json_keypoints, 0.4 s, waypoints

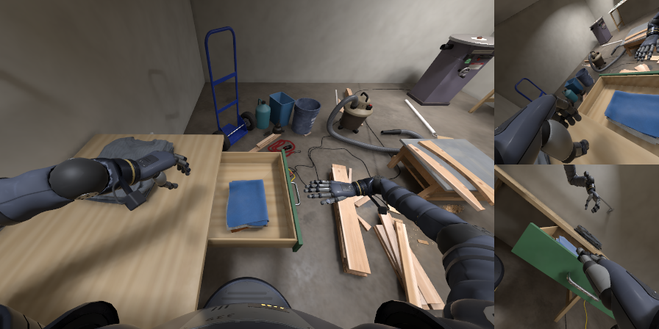R 478 -323 741, 1 49 -87, 3 87 49, 28, tips 55 104 75, 27 141 100, 4 153 102, -18 145 98, -40 123 85. L 422 201 993, 22 -14 -97, -82 51 -25, 34, tips 15 -23 125, 21 -72 125, 4 -72 125, -12 -72 122, -27 -74 109. Base. Head 0 49. Camera 128 0 1391, 66 0 -75, 0 -100 0
{"right": {"points": [476.6, -382.5, 846.0, 477.7, -344.4, 729.6, 479.1, -302.6, 753.3], "thumb": [55.0, 103.8, 74.6], "index": [26.5, 141.0, 100.1], "middle": [3.9, 152.8, 101.9], "ring": [-17.8, 144.5, 97.9], "little": [-40.1, 122.6, 85.0]}, "left": {"points": [396.1, 217.0, 1108.8, 399.8, 214.6, 985.9, 444.1, 186.8, 999.7], "thumb": [15.1, -22.6, 124.7], "index": [21.0, -71.5, 125.5], "middle": [4.1, -71.8, 125.1], "ring": [-12.2, -71.6, 121.7], "little": [-27.1, -74.1, 109.2]}, "base": [0.0, 0.0, 0.000], "head": [-0.001, 0.852]}

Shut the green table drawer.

{"right": {"points": [474.4, -383.4, 802.5, 475.5, -344.4, 686.5, 476.9, -302.6, 710.6], "thumb": [55.1, 103.8, 74.6], "index": [26.8, 143.6, 96.3], "middle": [3.9, 153.0, 101.8], "ring": [-17.9, 145.2, 97.2], "little": [-40.2, 122.7, 84.9]}, "left": {"points": [396.3, 216.9, 1108.6, 399.8, 214.5, 985.6, 444.5, 186.5, 999.5], "thumb": [15.3, -22.6, 124.8], "index": [20.5, -71.1, 125.7], "middle": [4.1, -71.9, 125.1], "ring": [-12.1, -71.7, 121.7], "little": [-27.0, -74.2, 109.1]}}
